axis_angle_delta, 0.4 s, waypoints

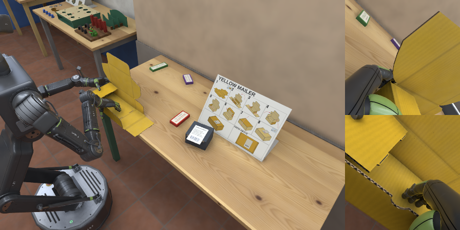R 406 -49 816, 2 -1 -100, 99 11 2, 92, tips 15 -6 124, 21 100 125, 4 101 125, -13 100 122, -28 100 105. L 497 109 884, 5 -100 -3, -100 -5 7, 96, tips 18 10 122, 21 -106 124, 4 -106 125, -12 -107 121, -28 -105 102. Base. Camera -10 -1101 1808, 48 54 -69, 75 -66 0

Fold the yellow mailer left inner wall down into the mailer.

right position: -0.2 0.4 5.5; rotation: 0.88 0.36 0.30 7.5; gripper: 9.2; thumb: 0.0 -0.1 0.0; index: 0.0 0.1 0.0; middle: 0.0 -0.1 0.1; ring: 0.0 0.1 0.0; little: 0.0 0.1 0.0
left position: 0.3 0.0 -0.3; rotation: 0.42 -0.90 0.11 0.4; thumb: -0.5 -0.3 0.0; index: 0.0 0.1 0.1; middle: 0.1 0.0 0.0; ring: 0.0 0.1 0.1; little: 0.0 0.0 0.0
base: 0.0 0.0 0.0
